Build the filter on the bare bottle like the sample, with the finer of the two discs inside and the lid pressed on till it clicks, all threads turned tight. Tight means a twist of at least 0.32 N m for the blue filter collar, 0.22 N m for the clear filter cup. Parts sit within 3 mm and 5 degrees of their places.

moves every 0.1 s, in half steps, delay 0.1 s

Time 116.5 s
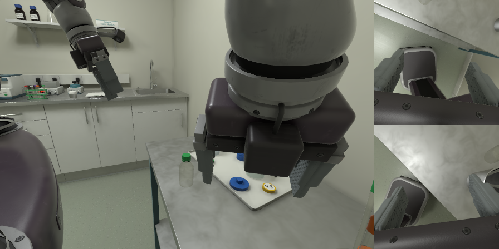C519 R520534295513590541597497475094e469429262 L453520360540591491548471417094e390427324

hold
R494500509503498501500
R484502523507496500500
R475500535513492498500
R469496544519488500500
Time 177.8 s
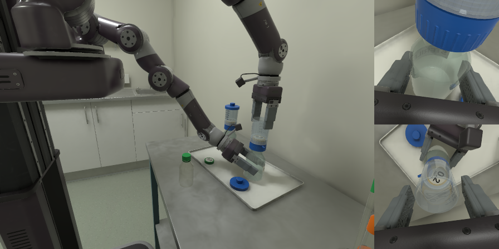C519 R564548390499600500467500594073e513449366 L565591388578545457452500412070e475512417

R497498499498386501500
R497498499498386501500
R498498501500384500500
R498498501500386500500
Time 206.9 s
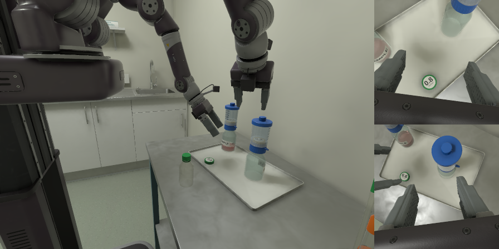C519 R548528375527584546587500450060e488426341 L530564411558579480467500406090e468454423

done
